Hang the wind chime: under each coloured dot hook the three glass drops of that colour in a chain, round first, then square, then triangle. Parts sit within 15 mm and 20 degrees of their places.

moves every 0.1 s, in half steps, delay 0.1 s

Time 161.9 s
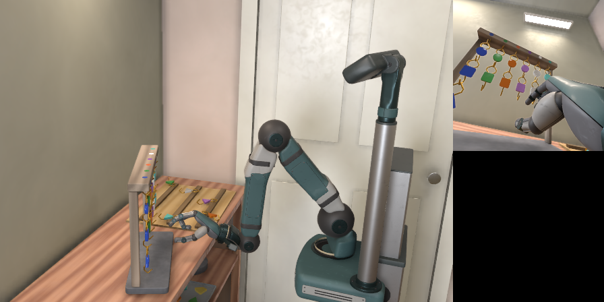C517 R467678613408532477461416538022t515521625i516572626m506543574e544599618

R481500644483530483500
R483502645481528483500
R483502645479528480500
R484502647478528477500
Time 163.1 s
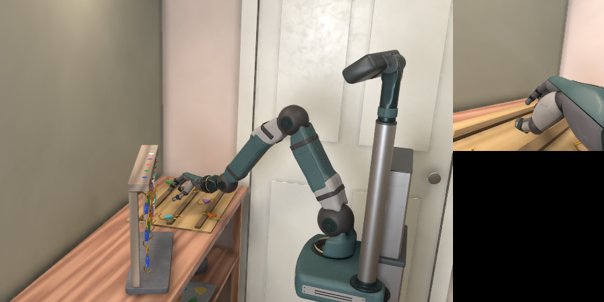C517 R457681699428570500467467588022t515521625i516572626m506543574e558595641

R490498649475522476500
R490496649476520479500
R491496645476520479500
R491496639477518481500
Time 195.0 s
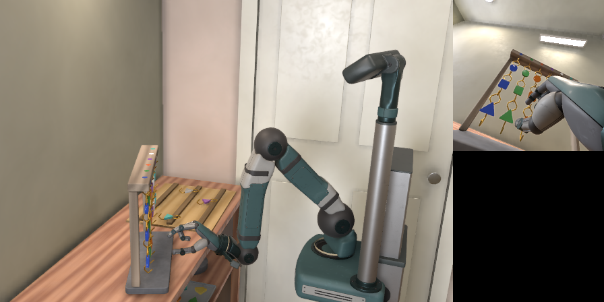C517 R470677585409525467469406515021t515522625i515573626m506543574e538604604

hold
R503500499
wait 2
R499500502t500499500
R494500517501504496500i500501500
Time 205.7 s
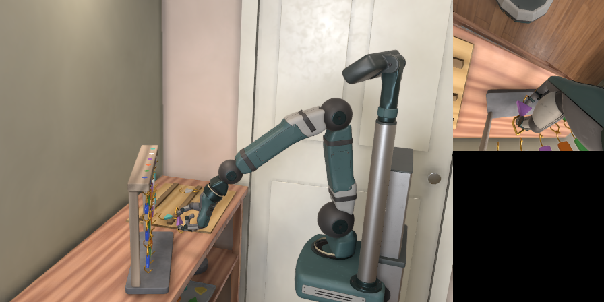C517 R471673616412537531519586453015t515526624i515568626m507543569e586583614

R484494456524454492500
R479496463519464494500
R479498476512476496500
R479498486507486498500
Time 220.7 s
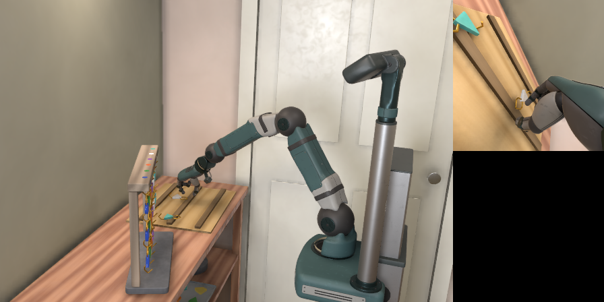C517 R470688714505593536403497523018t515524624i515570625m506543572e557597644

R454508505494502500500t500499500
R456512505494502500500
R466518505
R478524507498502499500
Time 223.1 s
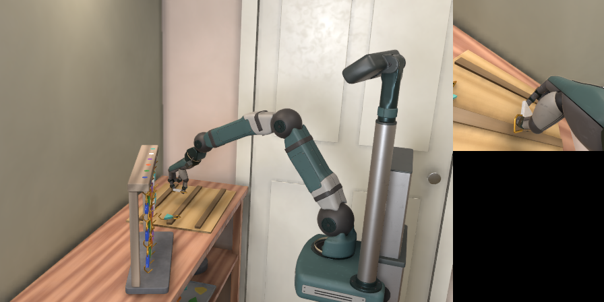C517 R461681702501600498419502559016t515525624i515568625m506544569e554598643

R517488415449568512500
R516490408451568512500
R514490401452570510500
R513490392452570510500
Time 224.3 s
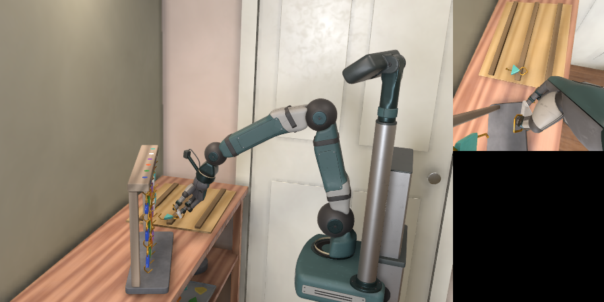C517 R468674637429560464531573561016t515525625i515568625m506544569e576585619

R503496418466556507500
R495496430471546505500
R486498444478536503500
R480498461485522501500
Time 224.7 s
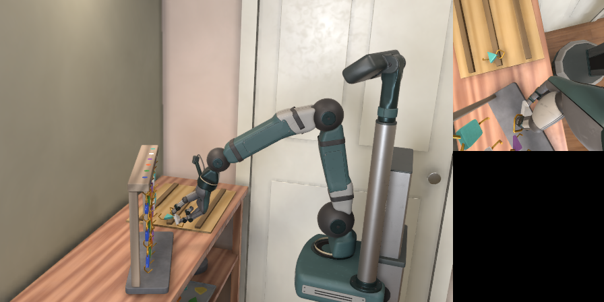C517 R467673622415550484545585525016t515526625i515568625m506544569e579584615

R478500477492510499500
R485500488497504501500
hold
hold
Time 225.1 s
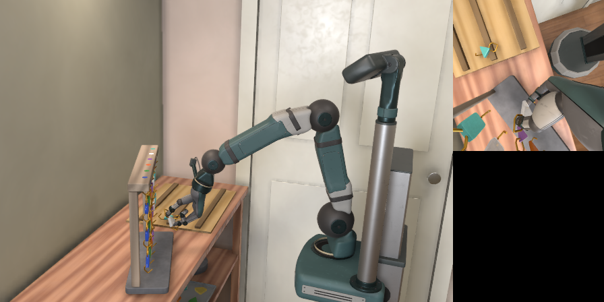C517 R464673619414549486546586520016t515526625i515568625m506544569e577585615

hold
R494500500
R488500498499500502500
R482500498501500504500
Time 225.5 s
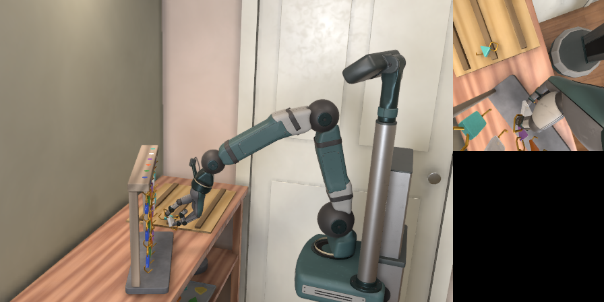C517 R464673619414549486546587520016t515526625i515568625m506544569e576585615

R480502497500498506500
R479504499500500506500
R479506499499500508500
R481510500499500510500
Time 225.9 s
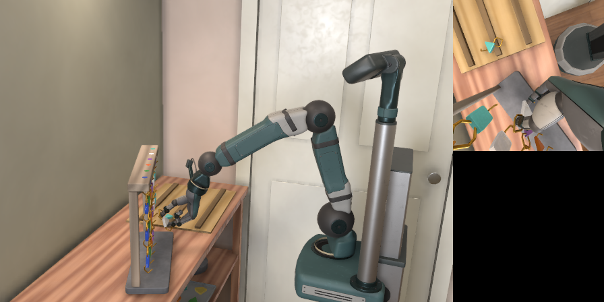C517 R459673618412545486542588520016t515526625i515568625m506544569e574585615

R484514498500502513500
R484516498498502516500
R486516497499502521500
R486516497498502525500
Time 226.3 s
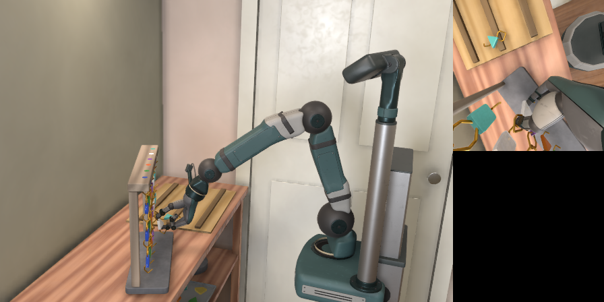C517 R455676618407534487531593519016t515526625i515568625m506544569e571586615

R488516498498504523500
R490512499498502518500
R494508498497502514500
hold
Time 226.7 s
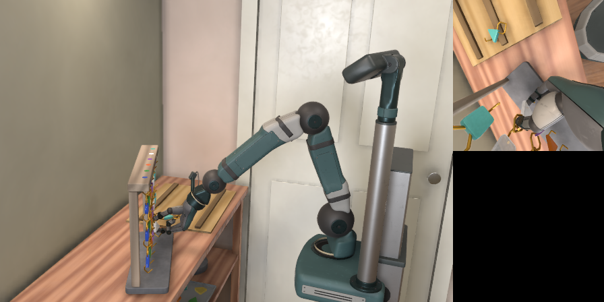C517 R453678618403522488520597517016t515526625i515568625m506544569e569586615

hold
hold
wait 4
Rt501503499
Rt501501500i500499500
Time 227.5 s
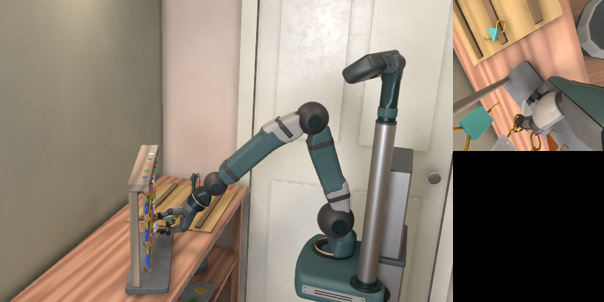C517 R453678617403520488518597516016t515526625i515568625m506544569e569586615

Rt500499500i500501500
Rt500497500i500503500
Rt500496500i500504500
hold
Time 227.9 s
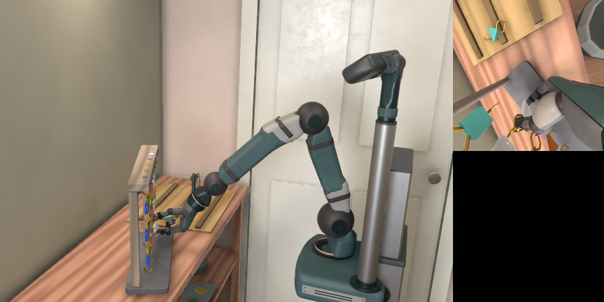C517 R453678617403520488518597516018t516524624i515570625m506544569e569586615

Rt500497500
hold
Rt500498500
R506496500m500500502
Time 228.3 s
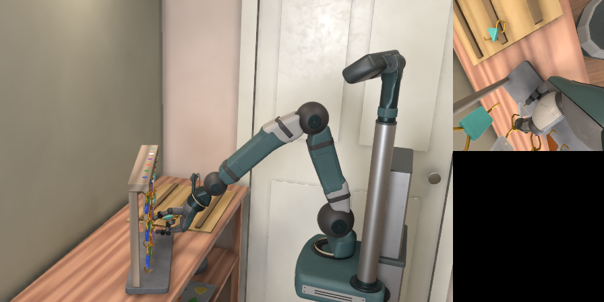C517 R453678617403520488518597516022t515521624i515573625m506544569e569586615

R515492501m500499504
R532490501
R547492500m500500502
R559498500m500500502
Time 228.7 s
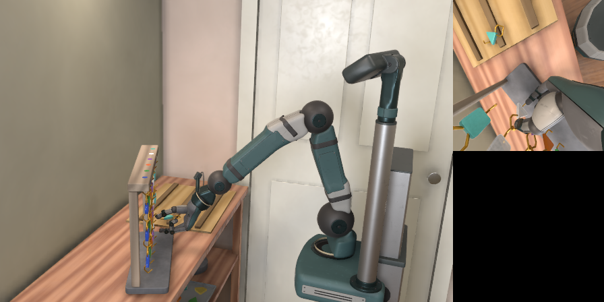C517 R457677618403520488518597516023t515520624i515573625m506543572e572586615

R568504499
R561508501
R546506501
R523504502
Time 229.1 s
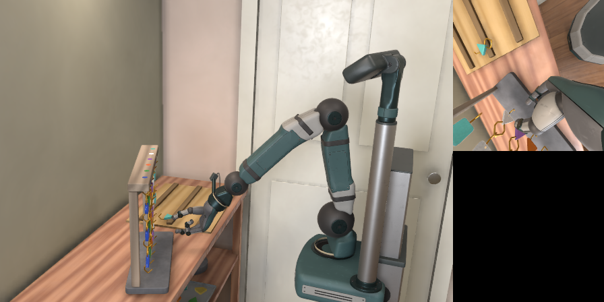C517 R471678617403520488518597516023t515520624i515573625m506543573e585583615

R508502501
hold
hold
R498500506509492499500t500501500i500499500
R494500511518484496500
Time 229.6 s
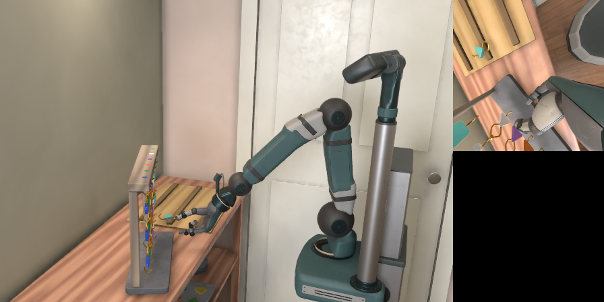C517 R472678618403520488518597517023t515520624i515573625m506543574e586583615

R491500520531474492500
R488500528538464490500
R485500535547452487500
R482500540552444485500
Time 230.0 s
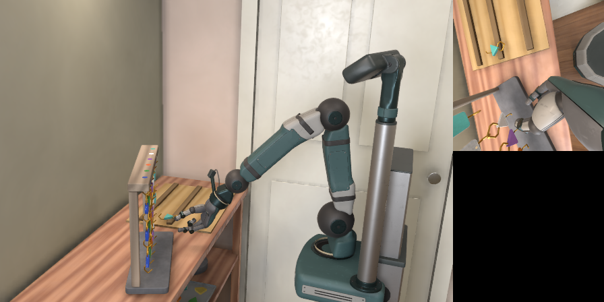C517 R470678620407528476518591538022t515521624i515572625m506543574e584583615

R478502543555440481500
R478502543553438483500
R480502546551436482500
R479500548549436481500
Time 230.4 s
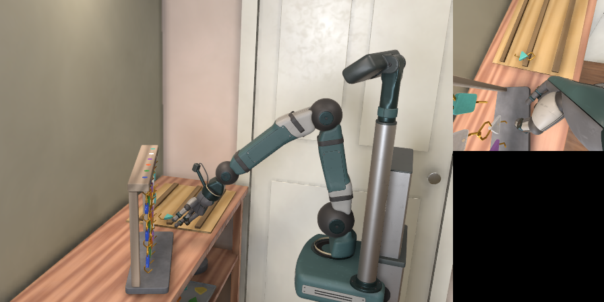C517 R467679628427552456504568573022t515521624i515572625m506543574e579584617

R478502550548434483500
R478504551548432485500
R477504553547432487500
R477502553547432487500
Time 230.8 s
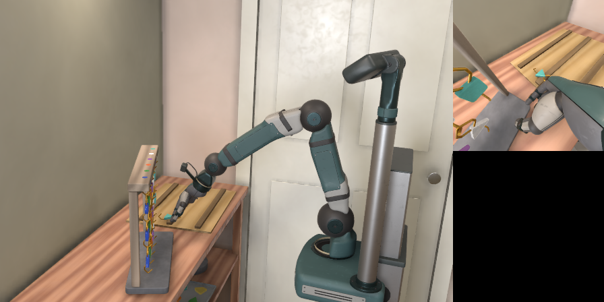C517 R464681637458576450472541587022t515521624i515572625m506543574e571586620

R478500551546430489500
R478498550545430488500
R479496548545430486500
R481496548545430486500
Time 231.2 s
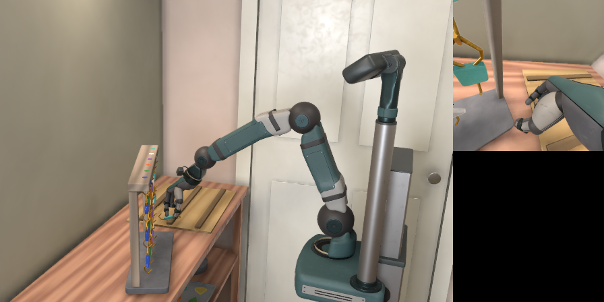C517 R459682649491594467430517569022t515521624i515572625m506543574e562590625

R481494546543432488500
R483494543541434487500
R484500539538438488500
R487506536534444489500
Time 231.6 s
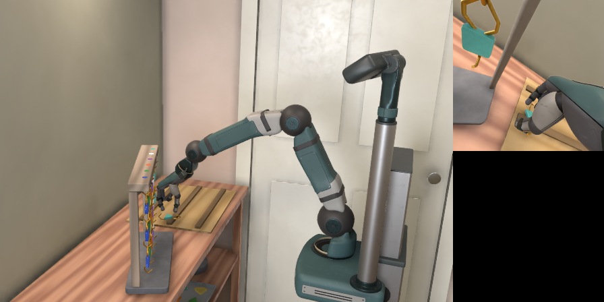C517 R457681658508599493408510538022t515521624i515572625m506543574e558592628

R491512531529456491500
R495516526522466493500
R498520518514478496500
R500520513507488498500
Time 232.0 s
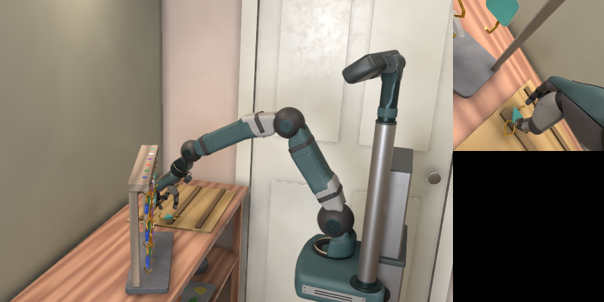C517 R455683666513598517401511508022t515521624i515572625m506543574e554594630

R502514507503496499500
hold
hold
hold
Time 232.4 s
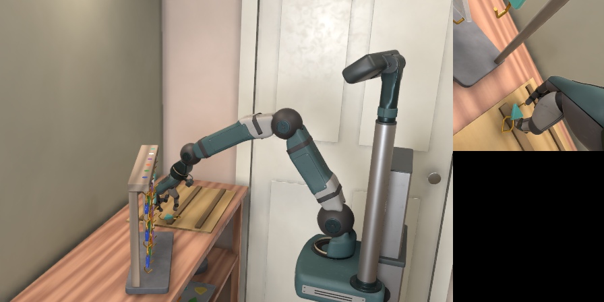C517 R455686668513597521401513503022t515521624i515572625m506543574e553595631

R503510499
R503518497
R505524498
R504526499
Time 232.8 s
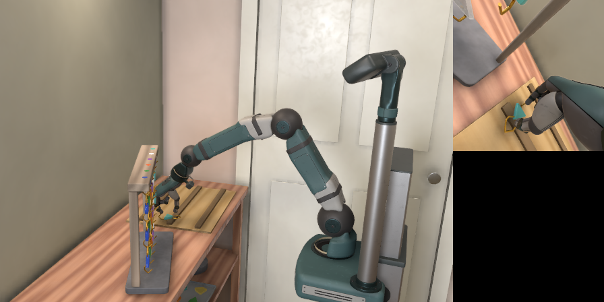C517 R455689667513597521401512503022t515521624i515572625m506543574e552596631

R504524501
R503520503
R503514503
R502508501
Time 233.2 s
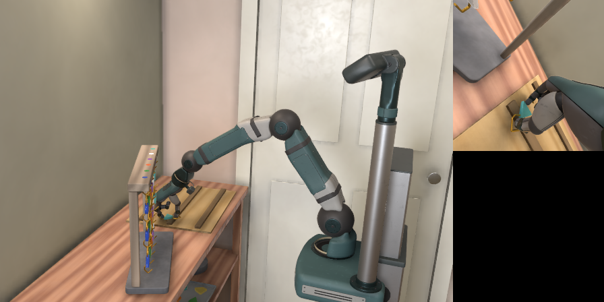C517 R456693668513597521401513503022t515521624i515572625m506543574e551596631

R500504500
hold
Rt500505500i500495500
hold
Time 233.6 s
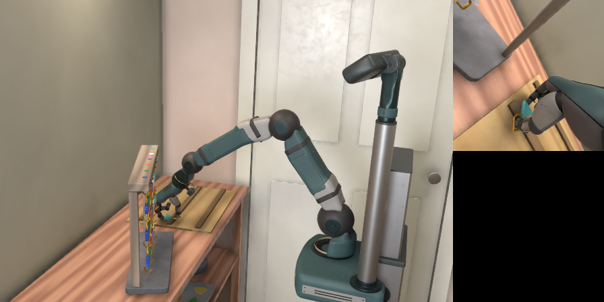C517 R456694668513597521401513503022t515521624i515572625m506543574e551596631

Rt500505500i500495500
Rt500505500i500494500
Rt500503499i500496499
Rt500503499m500500498
Rm500500497
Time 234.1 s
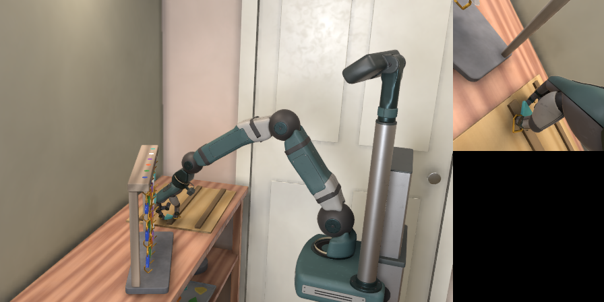C517 R456693668513597521401512503015t515525625i515568626m506543573e551596631

Rm500500497
Rm500500497
hold
hold
R500488500500502500500
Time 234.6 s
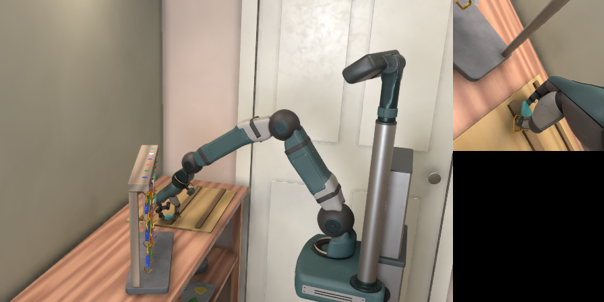C517 R456694668513597521401513503016t515525624i515568625m506543569e551596631

R503474499497504501500
R503460497492514504500
R506456494486524504500
R508458488478538507500
